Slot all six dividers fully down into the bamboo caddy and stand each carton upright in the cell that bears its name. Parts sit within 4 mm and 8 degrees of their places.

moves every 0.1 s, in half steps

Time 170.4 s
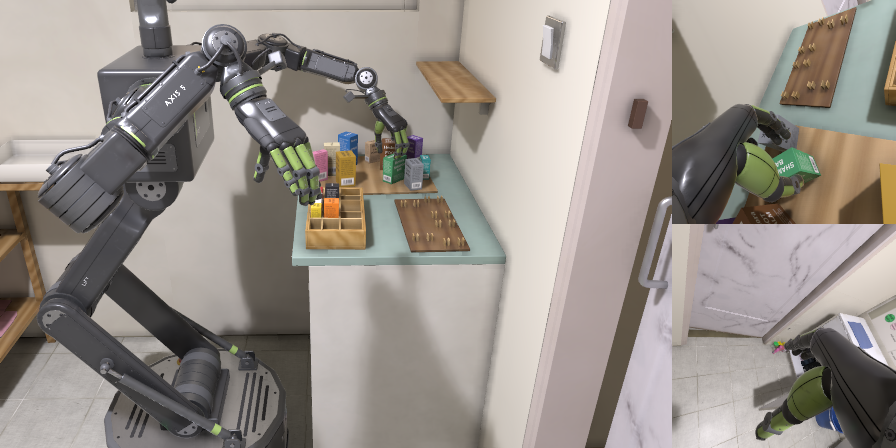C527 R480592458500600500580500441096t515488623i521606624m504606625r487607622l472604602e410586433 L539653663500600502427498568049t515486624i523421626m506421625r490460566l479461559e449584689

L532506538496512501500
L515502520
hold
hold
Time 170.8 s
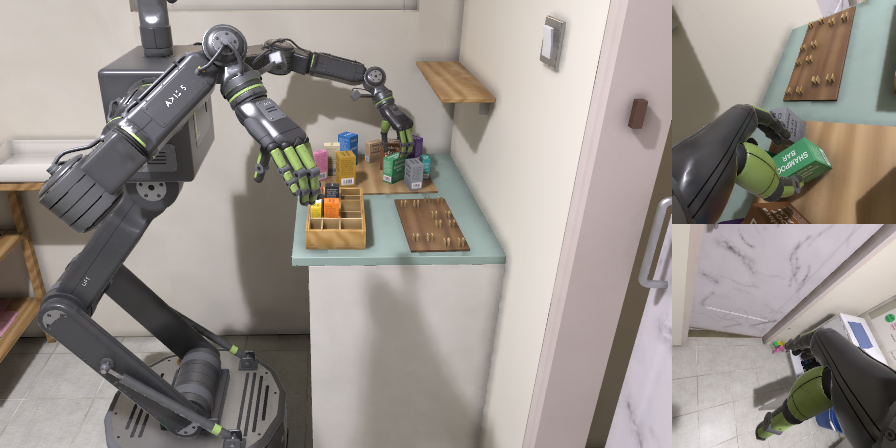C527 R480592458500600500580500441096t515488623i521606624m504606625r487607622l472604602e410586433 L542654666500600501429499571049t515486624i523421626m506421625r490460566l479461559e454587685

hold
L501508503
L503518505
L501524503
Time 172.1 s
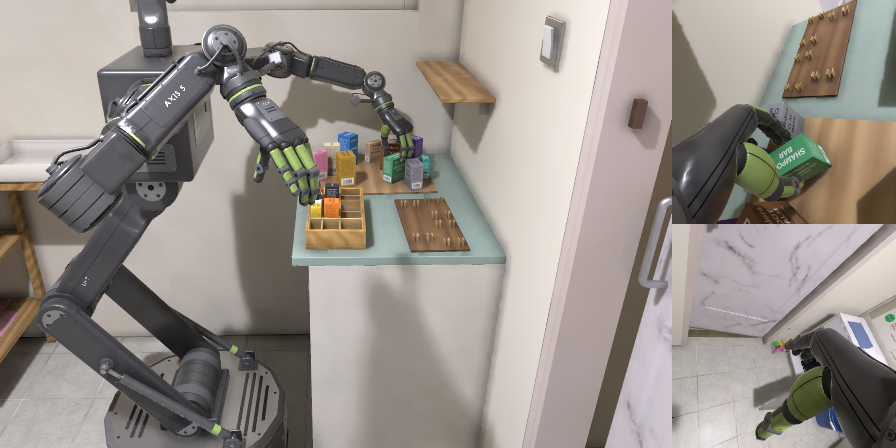C527 R480593458500600500580500441096t515488623i521606624m504606625r487607622l472604602e410586433 L542657666501600501429500571050t515486624i523421626m506421626r490460566l479461559e454589685

L497474497501502503500
L496480499
hold
hold
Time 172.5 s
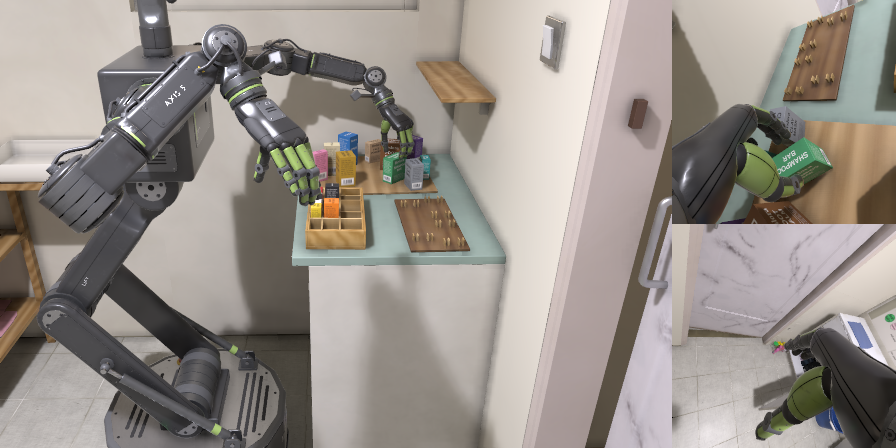C527 R480592458500600500580500440096t515488623i521606624m504606625r487607622l472604602e410586433 L542653666500600502430498571050t515486624i523421626m506421626r490460566l479461559e454588685

hold
L501488490498496499500e502490501
L504480476498490499500e499482502
L510484453500482500500e503478499
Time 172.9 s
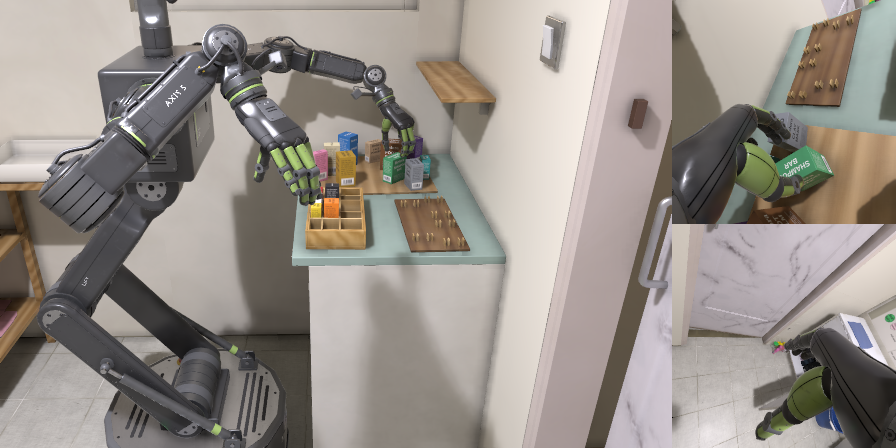C527 R480592458500600500580500441096t515488623i521606624m504606625r487607622l472604602e410586433 L543651663500600501426499567050t515486624i523421626m506421626r490460566l479461559e454586685

L517494430500472500500e515478492
L522500417500468500500e521472482
L522498415500468500500
L520498414500466500500
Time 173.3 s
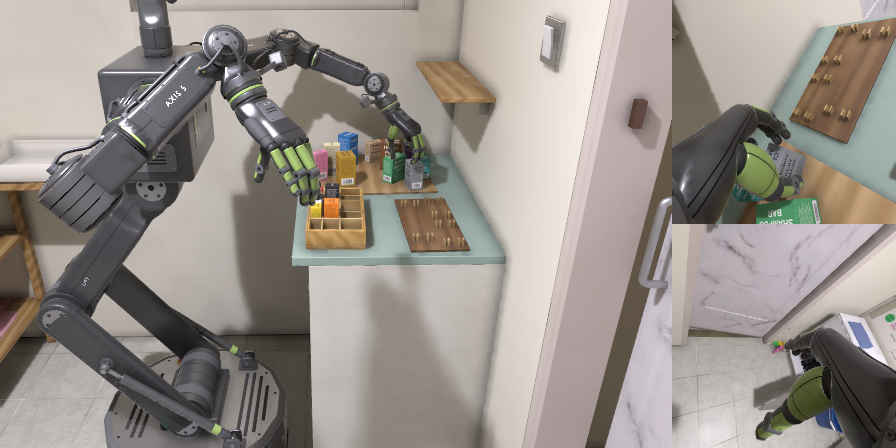C527 R480593458500600500580500440096t515488623i521606624m504606625r487607622l472604602e410586433 L548651645499600501413499549050t515486624i523421626m506421626r490460566l479461559e458580682

L519498418500466500500
L519498418500466500500e546470450
L520498422500468500500e542478449
L514498439500474500500
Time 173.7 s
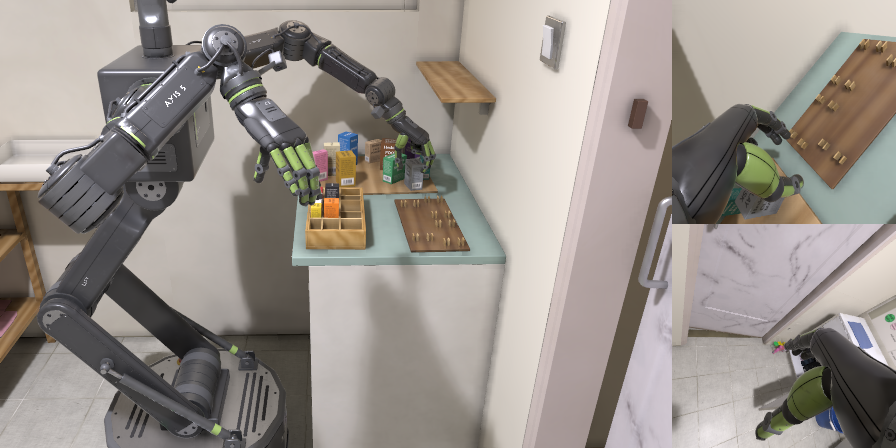C527 R480593458500600500580500441096t515488623i521606624m504606625r487607622l472604602e410586433 L552651628499600502404499527050t515486624i523421626m506421626r490460566l479461559e467573672

L510498459500482500500
L504498480
L499498496498496499500
hold
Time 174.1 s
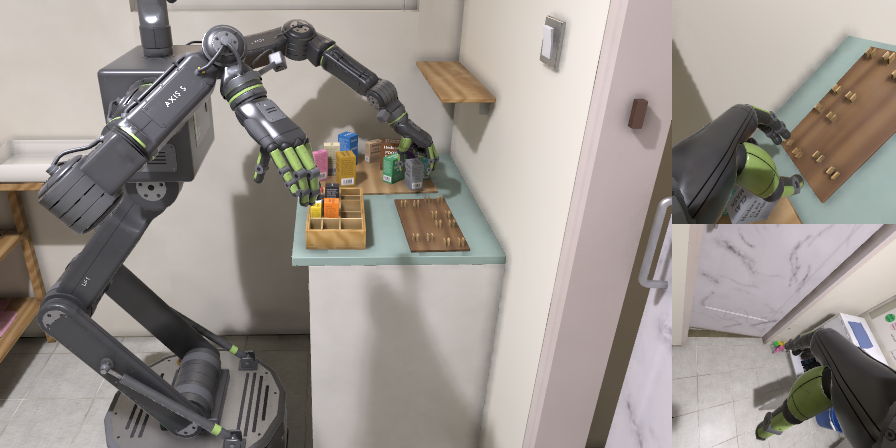C527 R480593458500600500580500441096t515488623i521606624m504606625r487607622l472604602e410586433 L553651623499600501402499521050t515486624i523421626m506421626r490460566l479461559e470572667

hold
B500501501
B502509506
L499498502 B506523516
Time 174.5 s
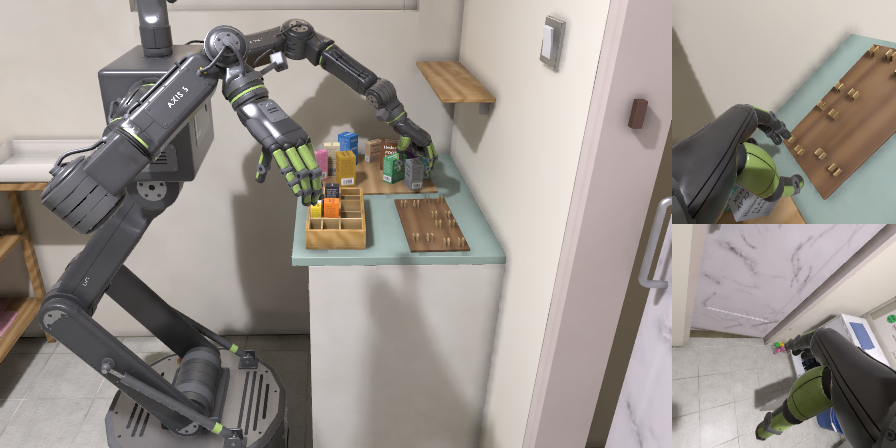C527 R482593460500600501581501441096t515488623i521606624m504606625r487607622l472604602e411586434 L552651627500600502402499520050t515486624i523421626m506421626r490460566l479461559e470572669

B510538526
B511548532
B511551533
B510544530
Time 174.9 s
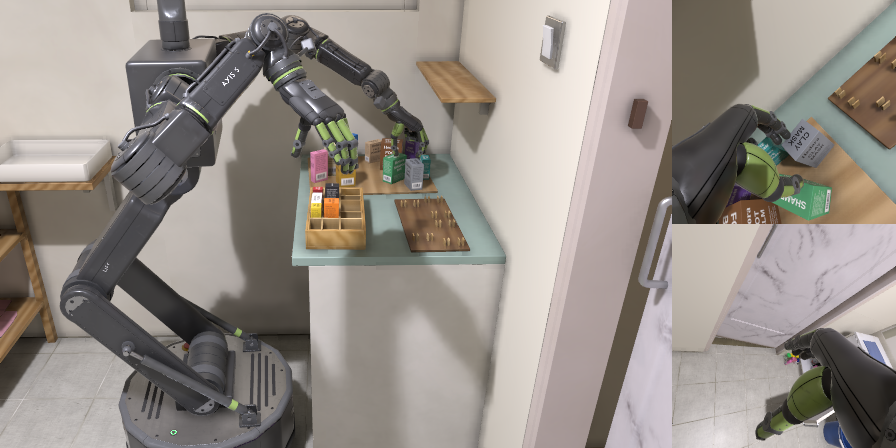C527 R496592492499600499586500450096t515488623i521606624m504606625r487607622l472604602e427585455 L551652664499600500401499511050t515486624i523421626m506421626r490460566l479461559e464572694

B508532522
B504515510
hold
hold
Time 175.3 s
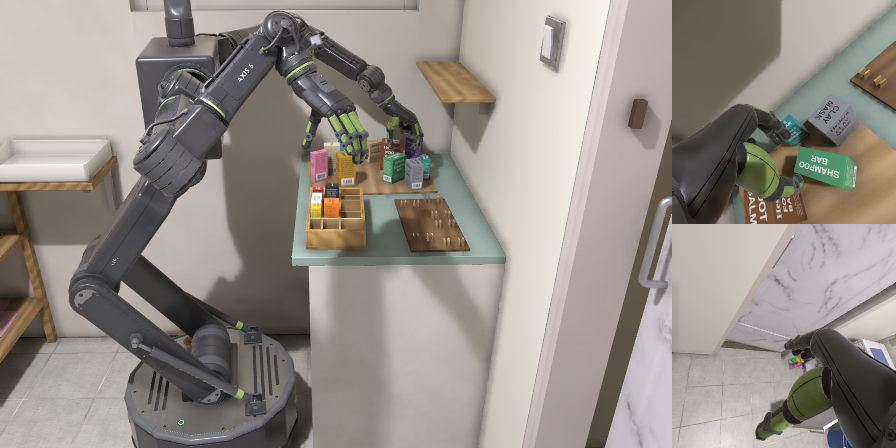C527 R499593499500600500588500452096t515488623i521606624m504606625r487607622l472604602e432587465 L549651672499600501400499508050t515486624i523421626m506421626r490460566l479461559e461572705

hold
hold
hold
hold
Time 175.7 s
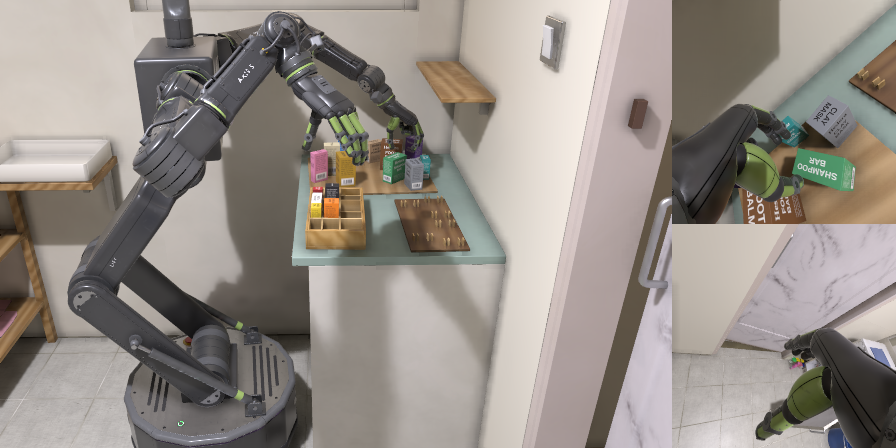C527 R499592499500600500588500452096t515488623i521606624m504606625r487607622l472604602e433585464 L549651673499600501400499508050t515486624i523421626m506421626r490460566l479461559e461572705

hold
hold
hold
L516500501500498500500t500496500i501504500m500504500
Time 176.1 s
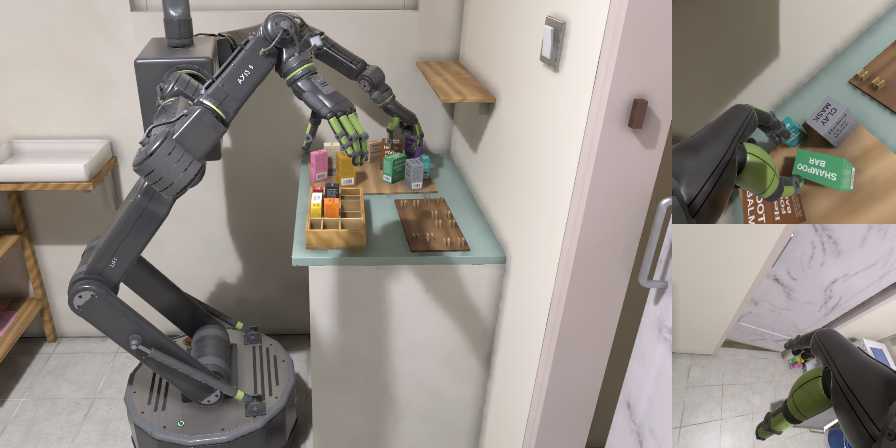C527 R499593498500600500588500452096t515488623i521606624m504606625r487607622l472604602e433586465 L549651672499600501400499508049t515486624i523421626m506421626r490460566l479461559e461572705

L537504504500494500500t500495500i501505500m500506500
L556514502500486500500t500495500i500505500
L568522498501480498500t500494499i499503499m500503499
L561522495503482499500t501484497i499508498m500508497r500500498l500500498
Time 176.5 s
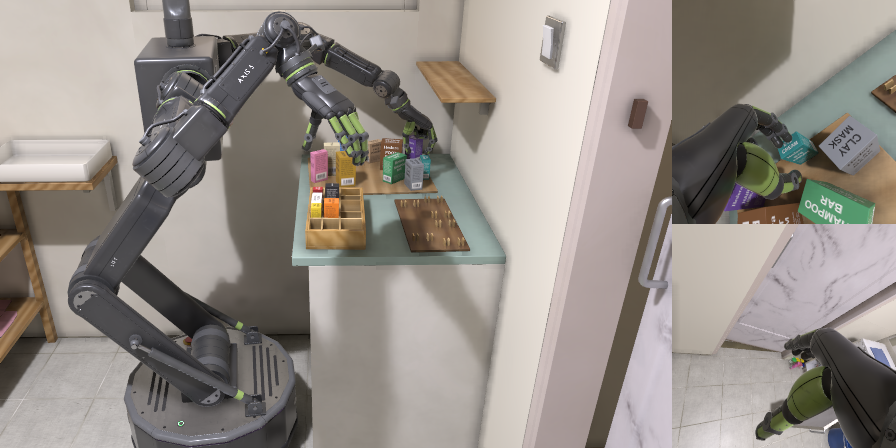C527 R499593499500600500588500452096t515488623i521606624m504606625r487607622l472604602e433586465 L562655672499600501400499497036t515478624i523427625m506427625r490460566l479461559e469578696

L543516498503490499500t499500500i501500500m500501500r500500501l501500500
L521506501501496498500t499504501i501498501m500498501r500500501l500500501
Li500496501r500500501
hold
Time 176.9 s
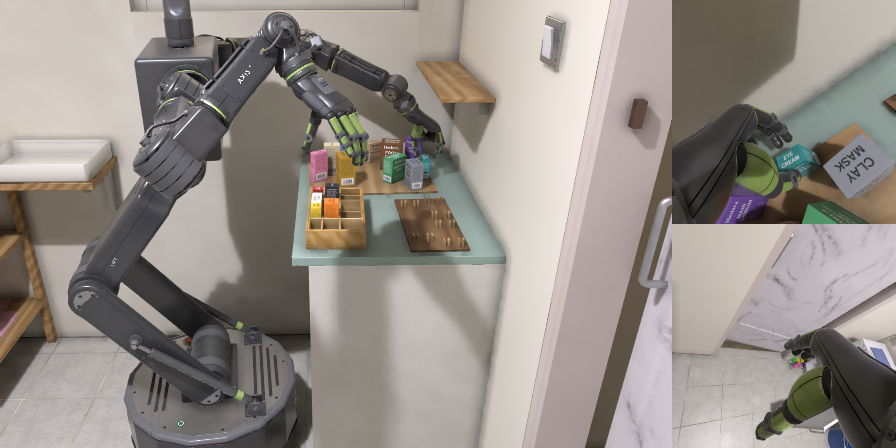C527 R499593499500600500588500452096t515488623i521606624m504606625r487607622l472604602e433586465 L566656671499600502400499494037t515479624i524427626m506427625r490460566l478461560e473582690

hold
hold
hold
L501508504
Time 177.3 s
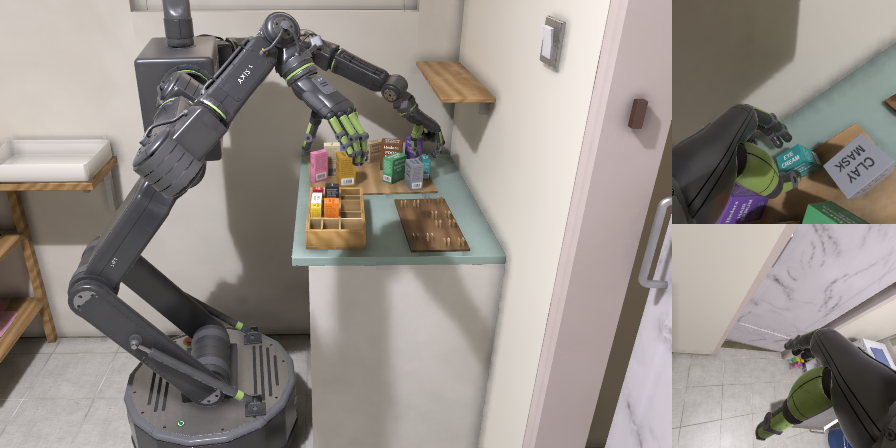C527 R499593499500600500588500452096t515488623i521606624m504606625r487607622l472604602e433586465 L567656672500600502400500494037t515479624i523427626m506427625r490460566l478461560e473582690

L502518507499502497500
L500524506
L498522506
L497512501
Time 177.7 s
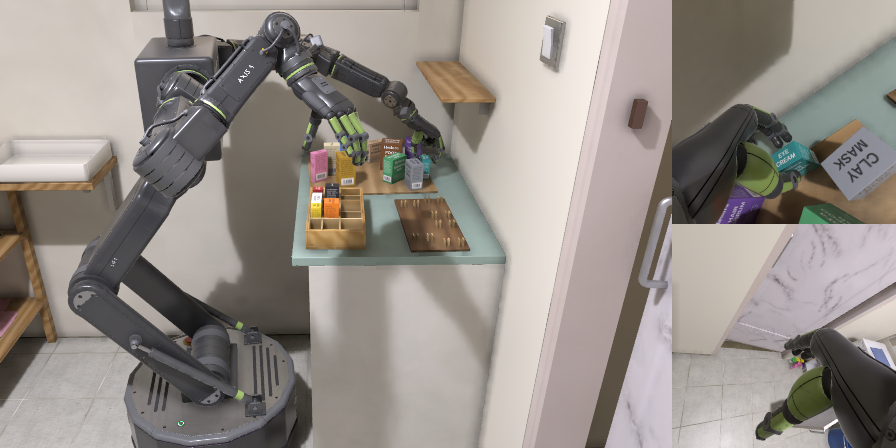C527 R499593499500600500588500452096t515488623i521606624m504606625r487607622l472604602e433586465 L567662672500600501400500495037t515479624i523427626m506427625r490460566l478461560e473585690

hold
hold
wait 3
L497498503
hold
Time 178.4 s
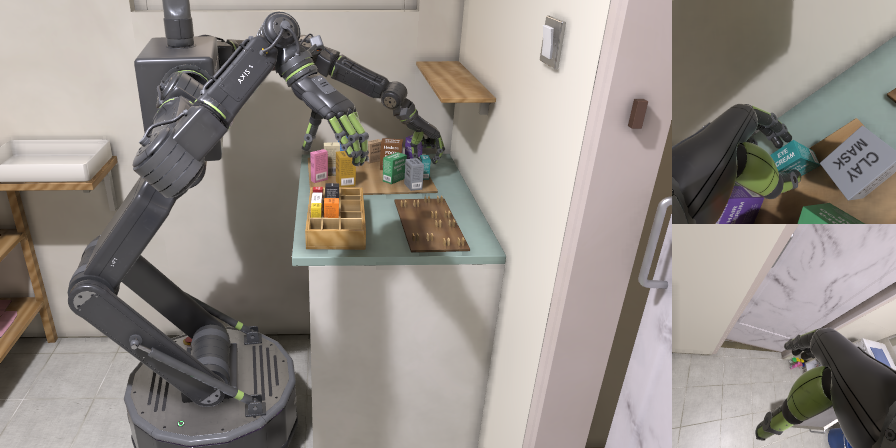C527 R499593499500600500588500452096t515488623i521606624m504606625r487607622l472604602e433586465 L567662672501600501400501495037t515479624i523427626m506427625r490460566l478461560e473586690

L497498503
hold
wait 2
Lt502491500i498510500m498510500
hold
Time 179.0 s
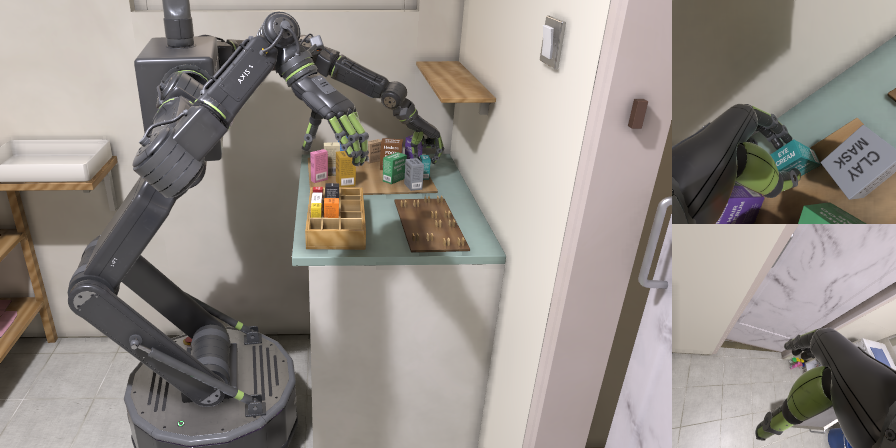C527 R499593499500600500588500452096t515488623i521606624m504606625r487607622l472604602e433586465 L567662673501600501400501495028t515475625i522432626m505432626r490460566l478461560e473586690

hold
Lt500496500
Lt500493499i499505499m499504499
Lt500490498i498506498m499505498
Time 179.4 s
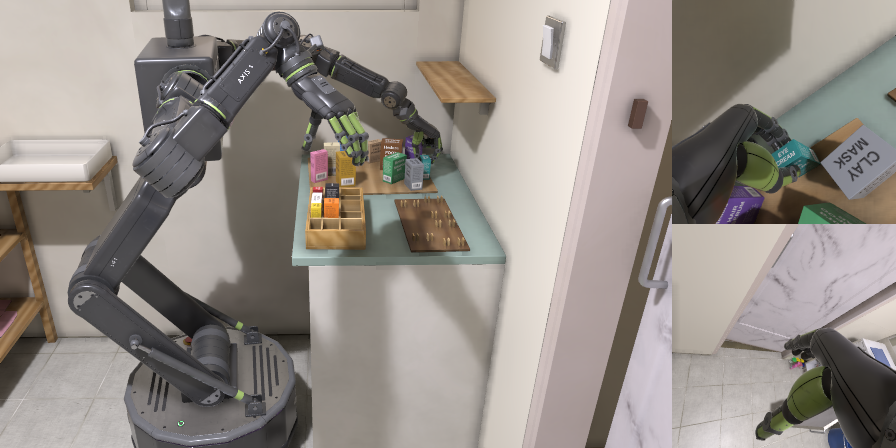C527 R499593499500600500588500452096t515488623i521606624m504606625r487607622l472604602e433586465 L567662673501600501400501495022t516473625i521435626m504436626r490460566l478461560e473586690

Lt501488498i498508498m500506498
Lt501486496i499508497m501506497
Lt501484495i500509497
Lt501482494i501510497
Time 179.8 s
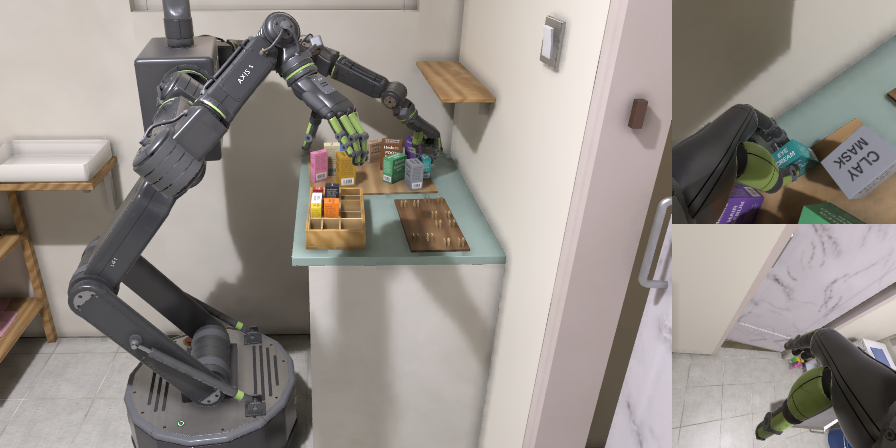C527 R499593499500600500588500452096t515488623i521606624m504606625r487607622l472604602e433586465 L567662673500600501400501495021t516472625i520436625m504436625r490460566l478461560e473586690

hold
hold
L499476497e501480498
L500450494
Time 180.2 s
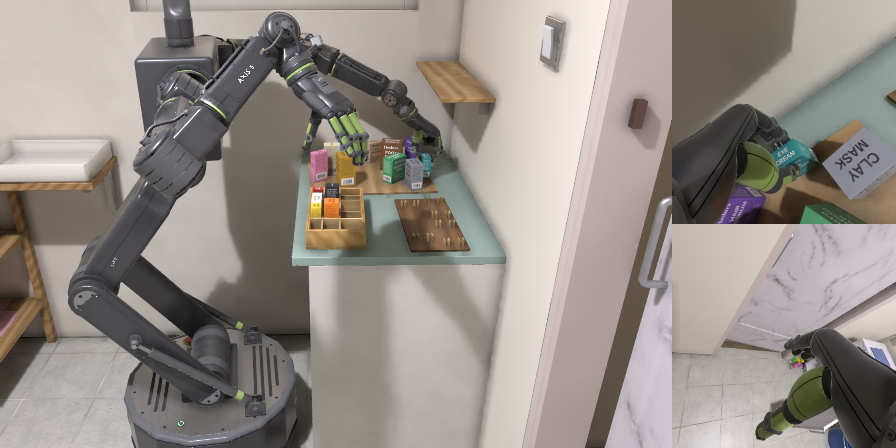C527 R499593499500600500588500452096t515488623i521606624m504606625r487607622l472604602e433586465 L567660673500600502400501495020t516471625i521436625m504436625r490460566l478461560e473584690

L497422484500502500500
L489408475
L471406461500502500500e482432515
L449420451500504500500e477428520
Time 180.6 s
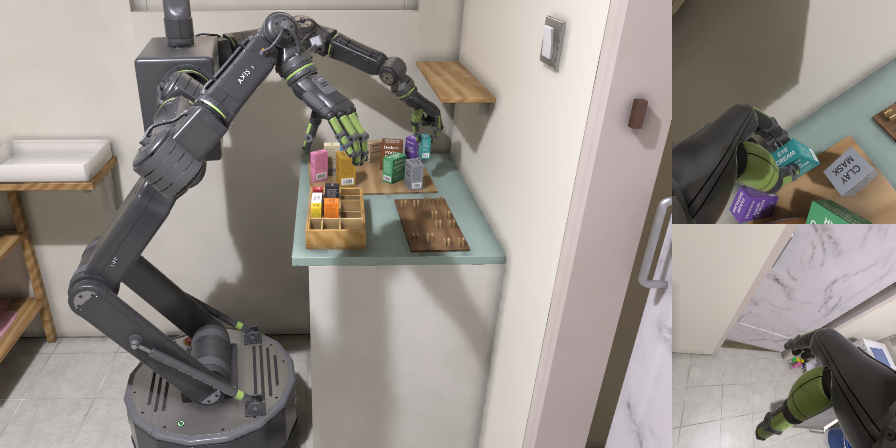C527 R499593499500600500588500452096t515488623i521606624m504606625r487607622l472604602e433586465 L563641666501600502400501497020t516471625i521436625m504436625r490460566l478461560e471572692

L429448447e471436522
L415472444500502500500e470448521
L405494443e472474527
L405502445499502502500e475494530
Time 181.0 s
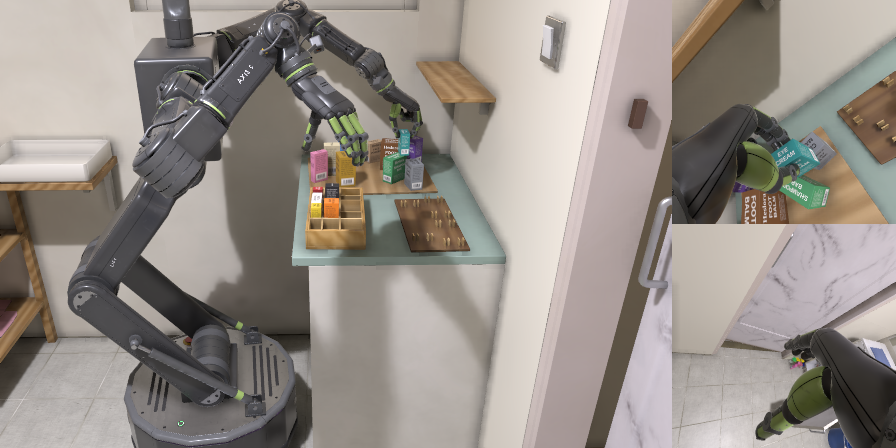C527 R499593499500600500588500452096t515488623i521606624m504606625r487607622l472604602e433586465 L548636655501600502400501498020t516471625i521436625m504436625r490460566l478461560e464561698

L407506445499504502500
L407508445
L405508443500502500500
L407506444500502500500e499492497
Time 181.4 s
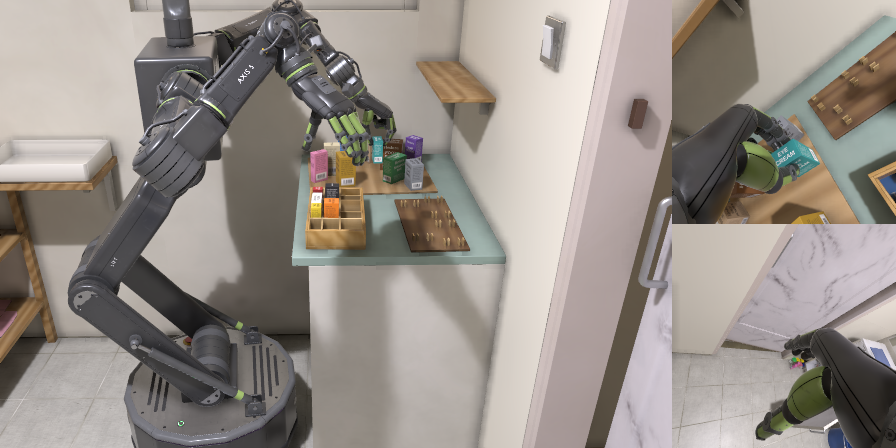C527 R499593499500600500588500452096t515488623i521606624m504606625r487607622l472604602e433586465 L525638642502600502400502500020t516471625i521436625m504436625r490460566l478461560e461561702

L405506445e503490491
L405508445499502502500e509494486
L407508445499504502500e515496480
L407508445
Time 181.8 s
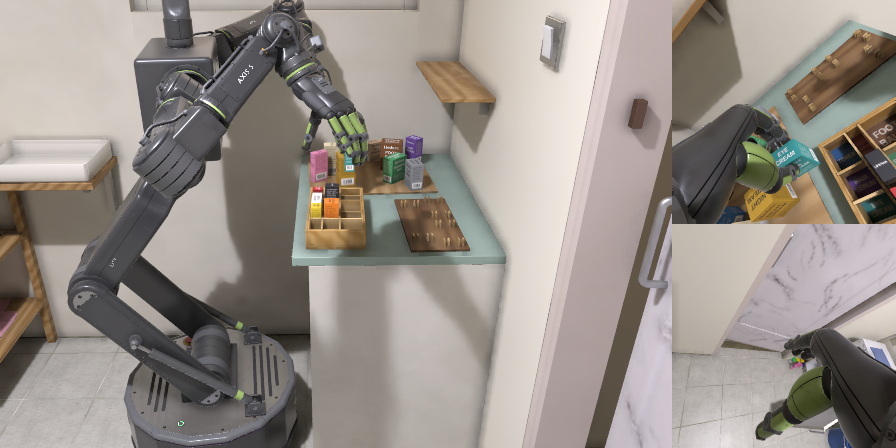C527 R499592499500600500588500452096t515488623i521606624m504606625r487607622l472604602e433586465 L505639630501600502400501502020t516471625i521436625m504436625r490460566l478461560e462559699

L406510447500502500500
L411510451502504501500
L426510463e530502455
L448508474500504500500
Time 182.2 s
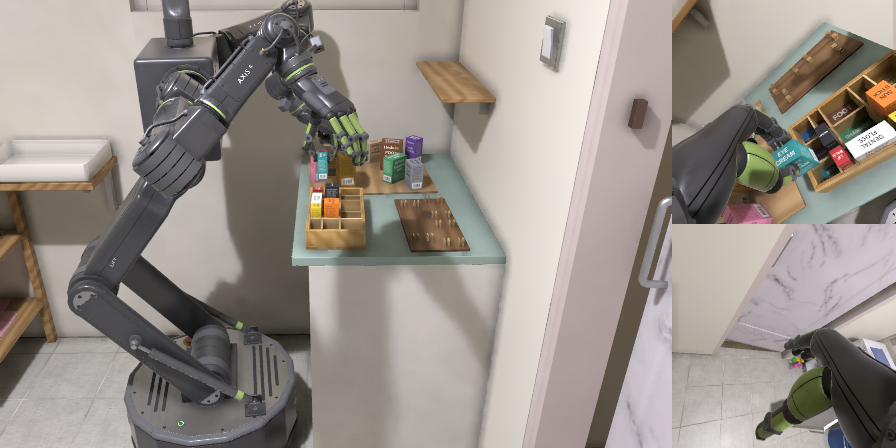C527 R499593499500600500588500452096t515488623i521606624m504606625r487607622l472604602e433586465 L488642620502600502400502504020t516471624i521436625m504436625r490460566l478461560e469560690

L472504489
L490500499
L497500503499500502500
hold
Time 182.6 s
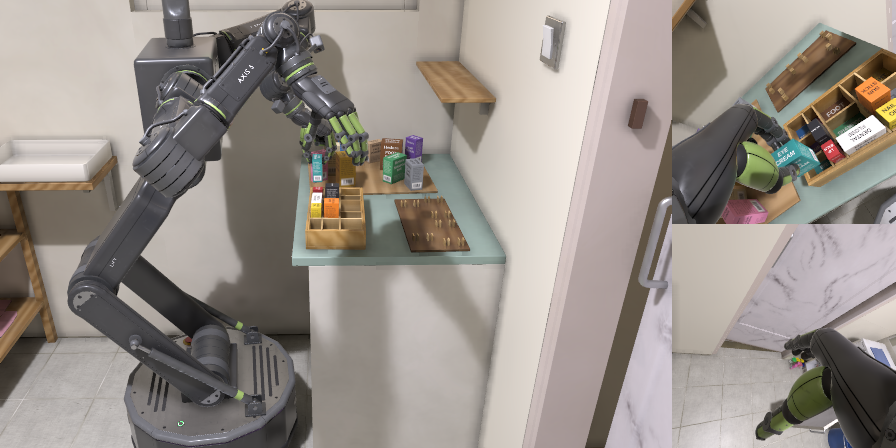C527 R499593499500600500588500452096t515488623i521606624m504606625r487607622l472604602e433585465 L486642619501600502400501505020t516471624i521436625m504436625r490460566l478461560e470561688

L498500499
L499512497497500501500
L501526496495500503500
L501534498
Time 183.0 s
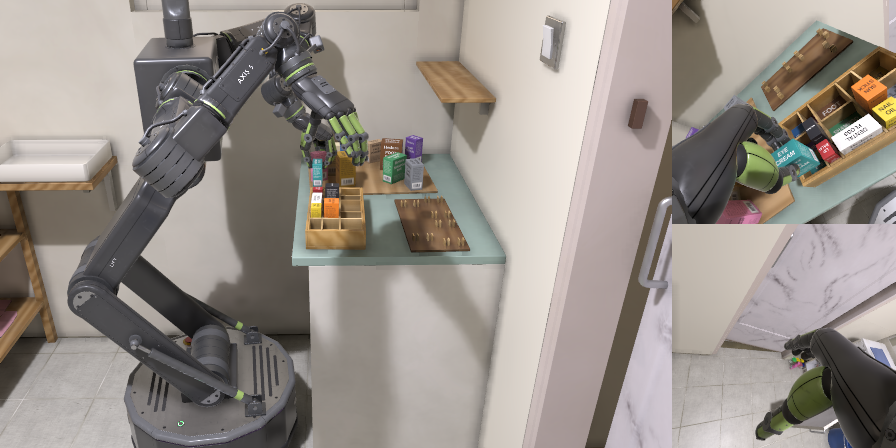C527 R499593499500600500588500452096t515488623i521606624m504606625r487607622l472604602e433586465 L486646618500600500400500505020t516471624i521436625m504436625r490460566l478461560e471564689

L499534502
L499520502
hold
L497498501
hold
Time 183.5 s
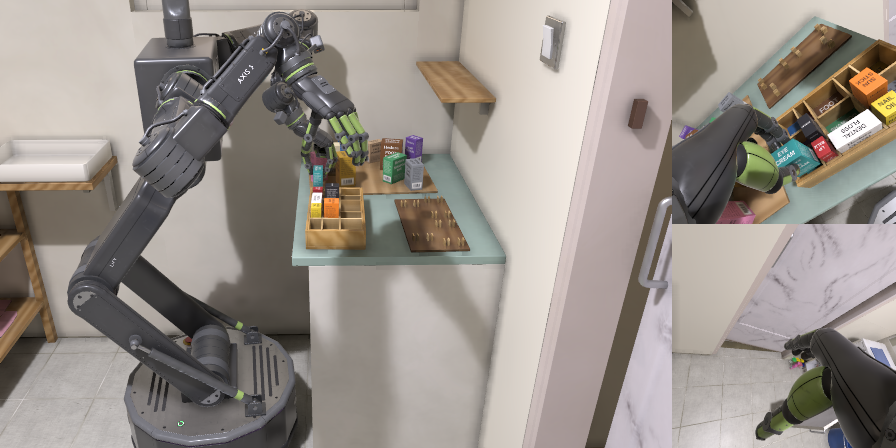C527 R499593499500600500588500452096t515488623i521606624m504606625r487607622l472604602e433586465 L486650618500600500400500505020t516471624i521436625m504436625r490460566l478461560e472568688

hold
hold
L497502501
L497512501e505506491
L497524501e508516490
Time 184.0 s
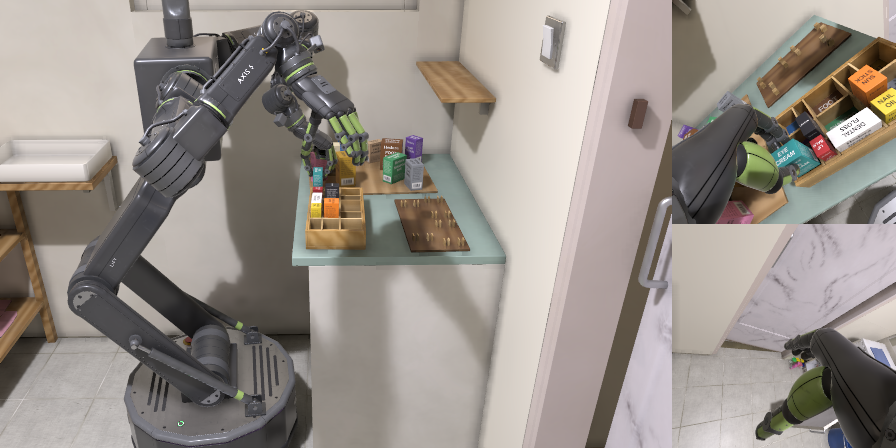C527 R499593499500600500588500452096t515488623i521606624m504606625r487607622l472604602e433585465 L486652618500600500400500505020t516471624i521436625m504436625r490460566l478461560e473568688

L497538501e510532491
L499546502e510538495
L499540502e508532494
L497528501e506524496
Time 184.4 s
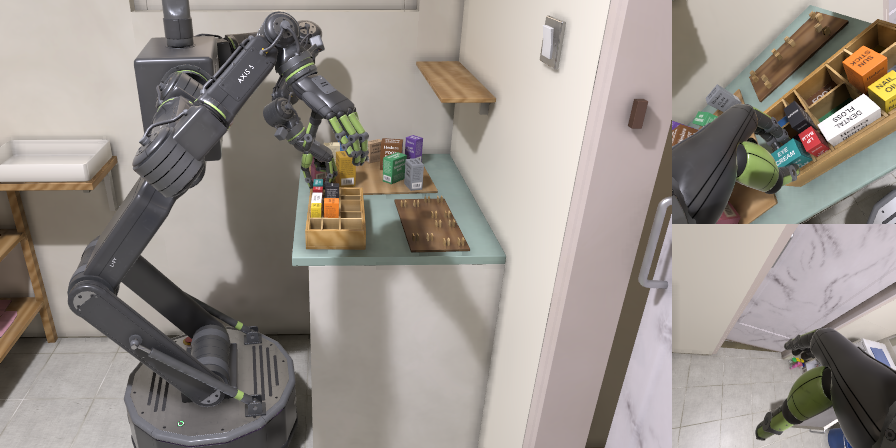C527 R499593499500600500588500452096t515488623i521606624m504606625r487607622l472604602e433585465 L486661618500600500400500505020t516471624i521436625m504436625r490460566l478461560e474575686

L497514501e503514497
Le501504496
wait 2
Lt499499500i500501500m500501500
Lm500501500
Lt500501500i500499500m500499500
Lt500502500i500497500m500497500
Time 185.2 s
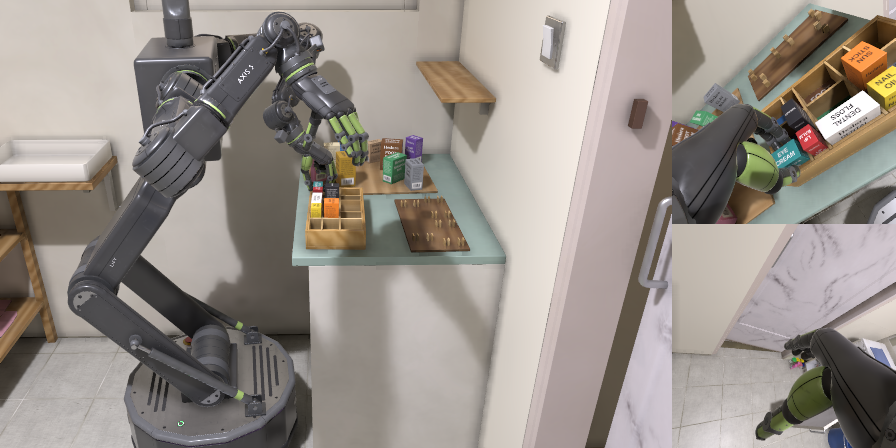C527 R499593499500600500588500452096t515488623i521606624m504606625r487607622l472604602e433585465 L486662618500600500400500505023t516473625i521435626m504435625r490460566l478461560e475577686

Lt500504500i499495500m500495500
Lt500513500i501486500m501486500
Lt500511500i502489500m501489500
Lm502493500
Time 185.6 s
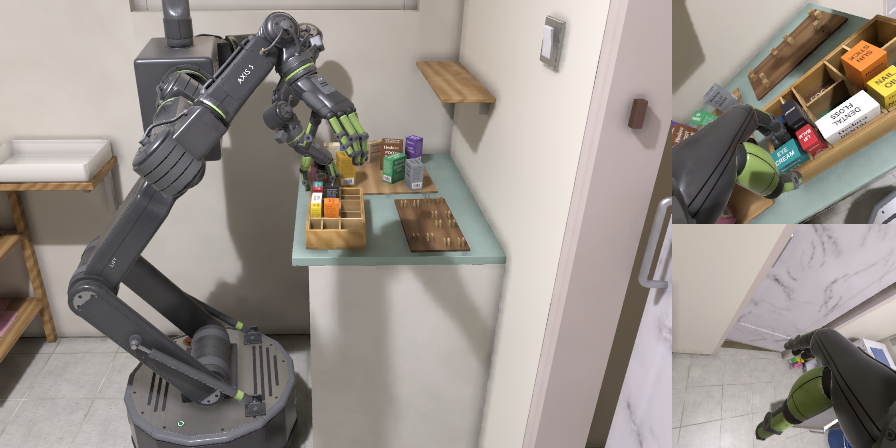C527 R499593499500600500588500452096t515488623i521606624m504606625r487607622l472604602e433585465 L486662618500600500400500505046t516484625i522422626m505423625r490460566l478461560e475577686

hold
Lt499500500i501500500
hold
hold
L499494502500498500500
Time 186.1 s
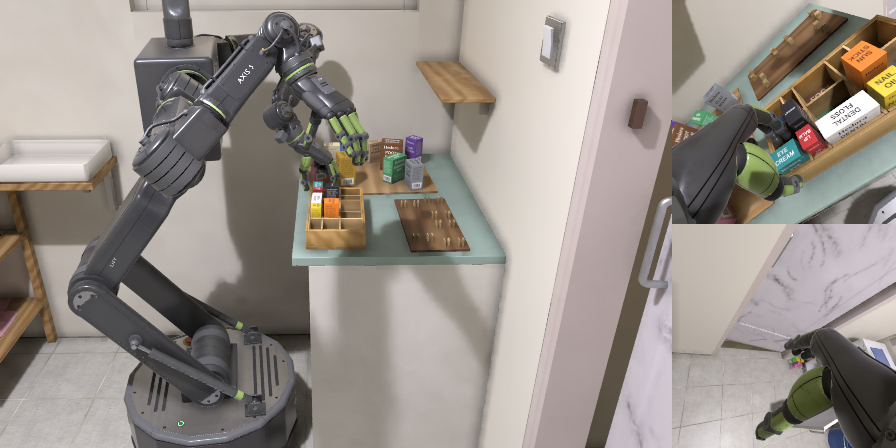C527 R499593499500600500588500452096t515488623i521606624m504606625r487607622l472604602e433585465 L486662618500600500400500505049t515485625i524421626m506422625r490460566l478461560e475577686

L499478502500494500500
L504458508501486498500
L520442523506478496500e494456500
L537436540508472494500e487446513
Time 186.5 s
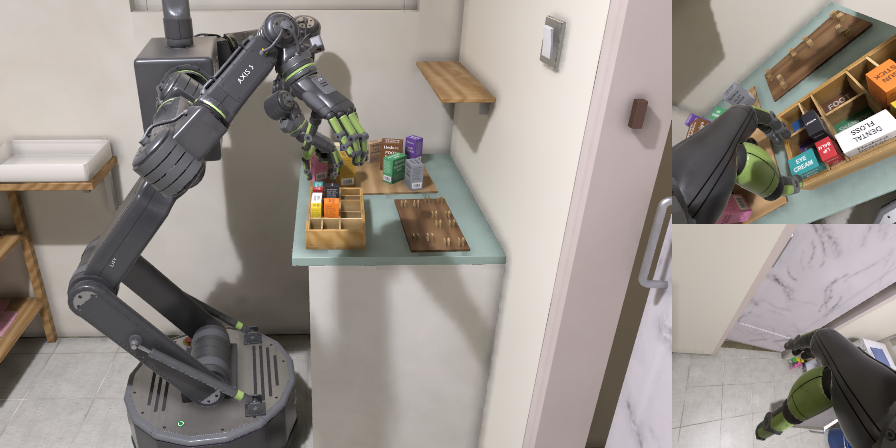C527 R499593499500600500588500452096t515488623i521606624m504606625r487607622l472604602e433585465 L488655620501600501400502495049t515485625i524421626m506422625r490460566l478461560e474572686

L554452558508474496500e476458528
L564472572505476497500e470474540
L569488578505480497500e471488543
L569494578505482497500e475496536
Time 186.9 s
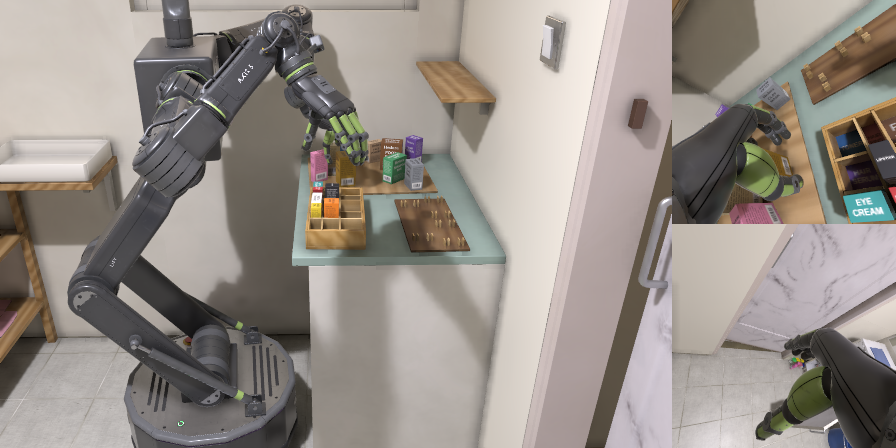C527 R499592499500600500588500452096t515488623i521606624m504606625r487607622l472604602e433585465 L504648636503600507403505476049t515485625i524421626m506422625r490460566l478461560e468565694

L569498576506482496500e480500529
L569498576504484495500e482502521
L569498578505484497500e485502518
L567496577505482497500e489502513
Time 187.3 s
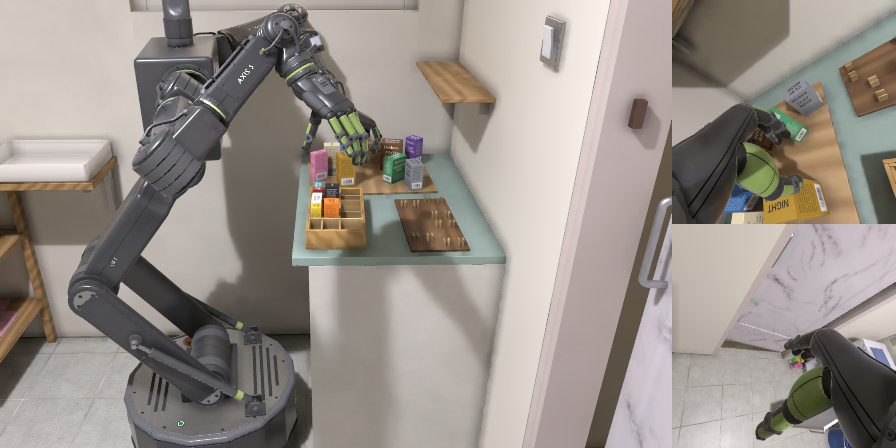C527 R499593499500600500588500452096t515488623i521606624m504606625r487607622l472604602e433585465 L520647653504599511407508464049t515485625i524421626m506422625r490460566l478461560e464565700

L567498577505482497500e496504505
L569498576505484497500e499506504
L569498576505484497500e505510497
L569498576505484497500
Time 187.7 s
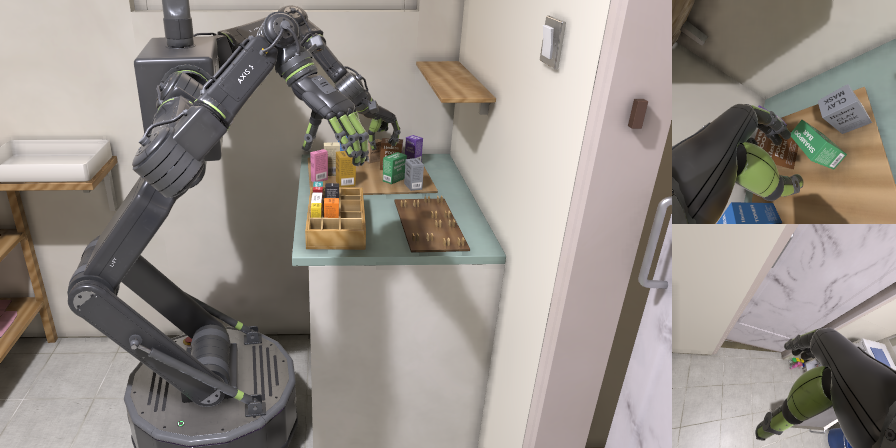C527 R499593499500600500588500452096t515488623i521606624m504606625r487607622l472604602e433586465 L535648669503599515413510453049t515485625i524421626m506422625r490460566l478461560e464567701

L569496576505484497500e509530499
L569496578505482497500
L566500579505482497500
L566500579505484497500
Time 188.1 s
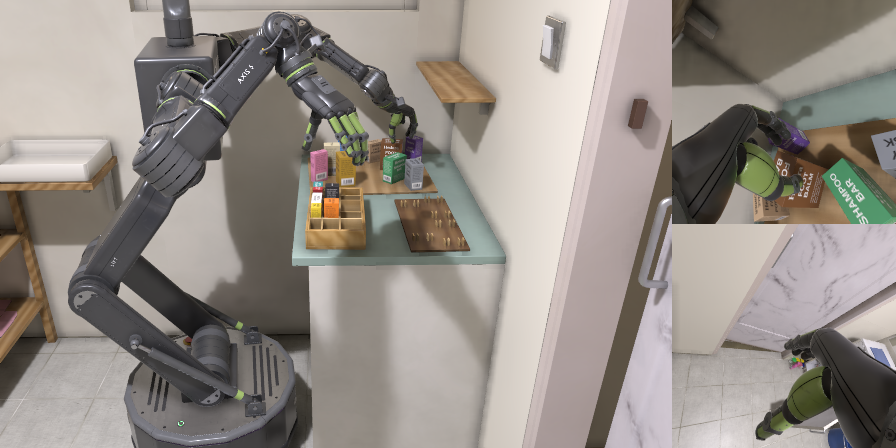C527 R499593499500600500588500452096t515488623i521606624m504606625r487607622l472604602e433586465 L551647686502598519419513442049t515485625i524421626m506422625r490460566l478461560e466573699

L564502580504484499500
L555506580504486499500
L537508567504490499500
L519508551503494499500
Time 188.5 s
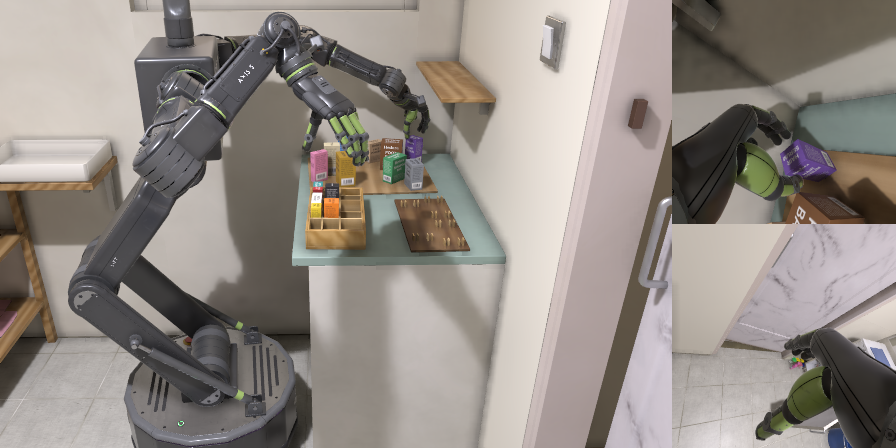C527 R499593499500600500588500452096t515488623i521606624m504606625r487607622l472604602e433586465 L561649701499598522425514435049t515485625i524421626m506422625r490460566l478461560e471579693

L506504527501496498500
L499502508
hold
hold
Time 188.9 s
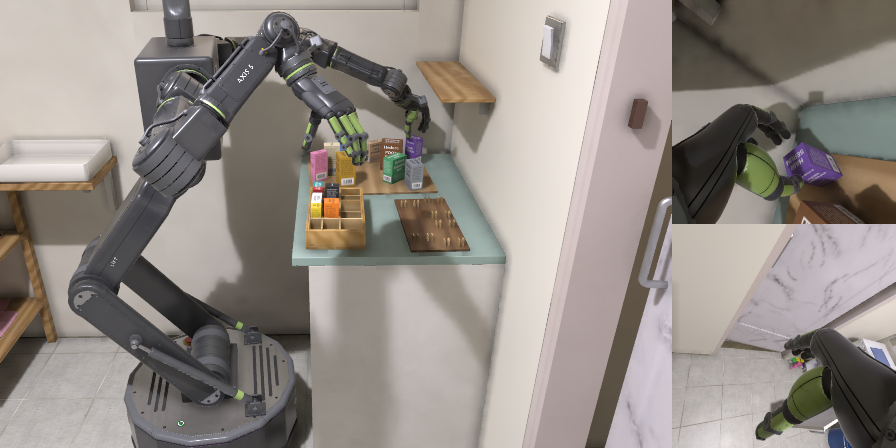C527 R499593499500600500588500452096t515488623i521606624m504606625r487607622l472604602e433586465 L562649703500598522426514435049t515485625i524421626m506422625r490460566l478461560e471581693

hold
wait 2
L500498500
hold
hold
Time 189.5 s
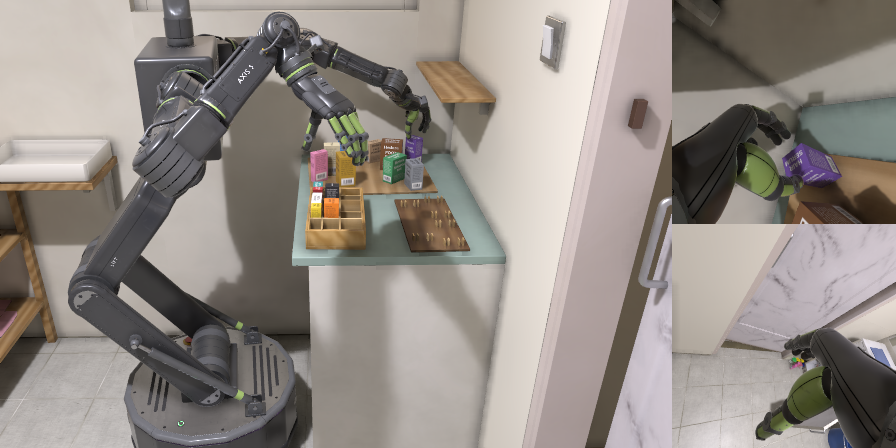C527 R499593499500600500588500452096t515488623i521606624m504606625r487607622l472604602e433586465 L562649703500598522426515435049t515485625i524421626m506422625r490460566l478461560e472581692

hold
L496512501
L494526500502498501500e507510492
L494532500e508516488
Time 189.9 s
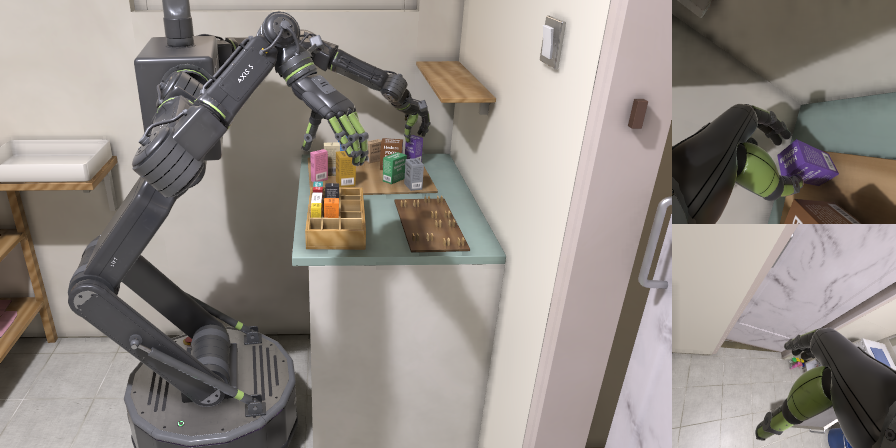C527 R499593499500600500588500452096t515488623i521606624m504606625r487607622l472604602e433586465 L562653703499597523426515434049t515485625i524421626m506422625r490460566l478461560e472582691

L497528501e503514491
L497516503
L497502501
hold
L497498501
Lt501491500i497506500m498507500
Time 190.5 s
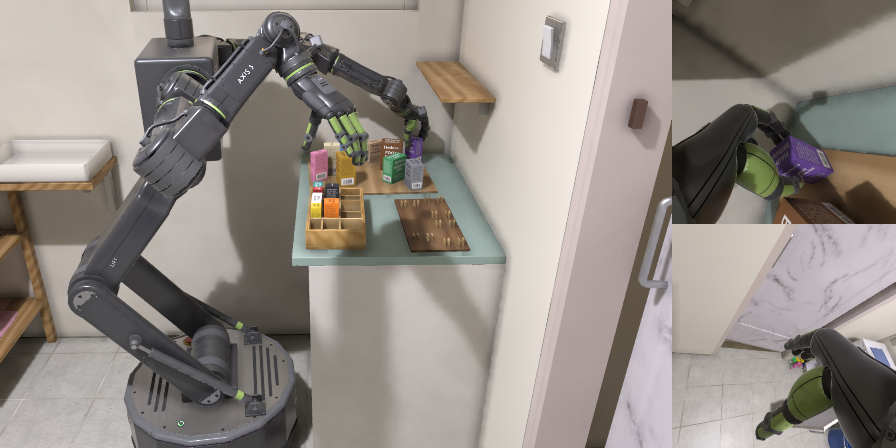C527 R499593499500600500588500452096t515488623i521606624m504606625r487607622l472604602e433586465 L562656703499597523426515434049t515485625i524421626m506422625r490460566l478461560e473584690

Li497509500m498508500
hold
hold
Lt501496499i500503500m500504500
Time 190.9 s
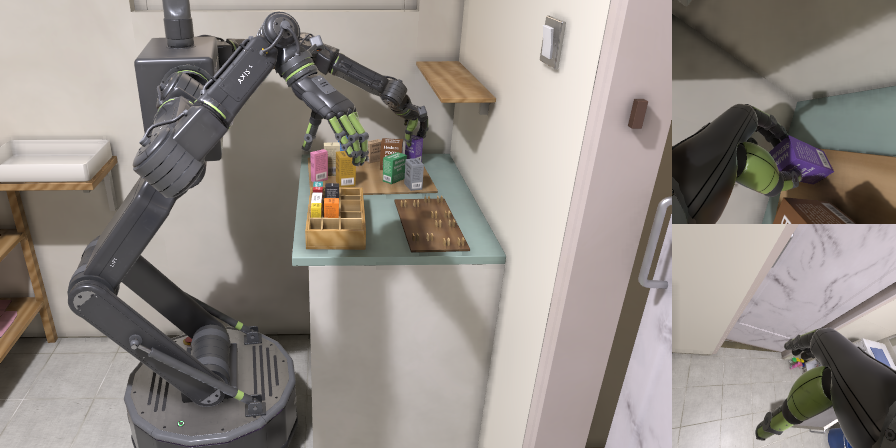C527 R499593499500600500588500452096t515488623i521606624m504606625r487607622l472604602e433586465 L562656703499597523426515434035t516479625i521429626m504428626r490460566l478461560e473584690

Lt501494498i501504499m500505499
Lt501492497i501505498m500506499
Lt501491497m500506498
Lt501489497i500505498
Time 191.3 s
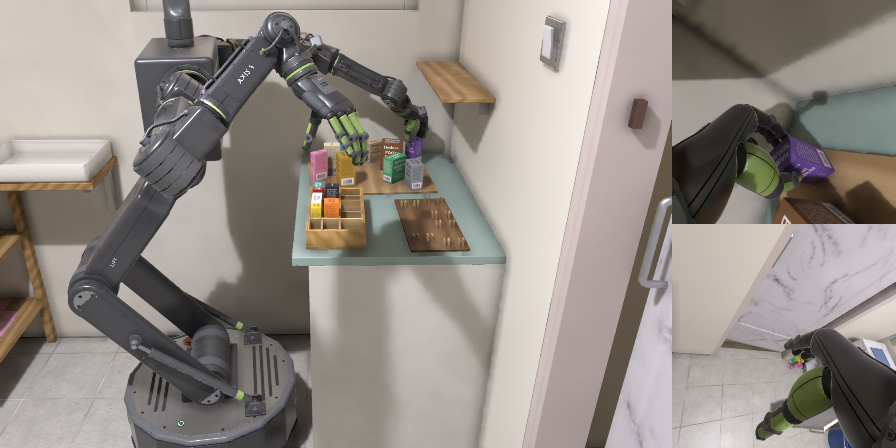C527 R499593499500600500588500452096t515488623i521606624m504606625r487607622l472604602e433586465 L562656703499597523426515434033t516479624i522430625m504430626r490460566l478461560e473584690

Lt500487498
hold
hold
L496476494499500496500
